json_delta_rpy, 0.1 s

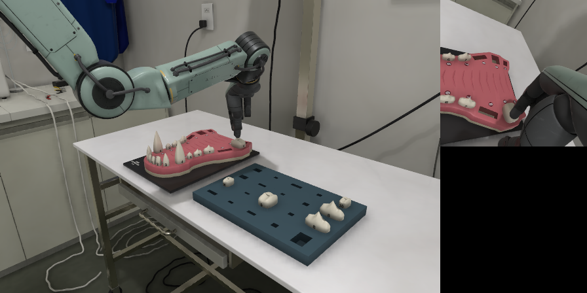R 658 99 890, 0 0 -100, 45 89 0, 19, tips 19 30 149, 20 84 151, 8 52 89, -13 48 80. Camera 138 -660 1209, 48 79 -38, 85 -53 -3

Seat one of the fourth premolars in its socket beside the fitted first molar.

{"arm": {"position": {"x": 0.7, "y": -26.7, "z": -0.3}, "rotation": {"roll": 0.1, "pitch": 0.0, "yaw": -4.4}, "grip": 0.19}}
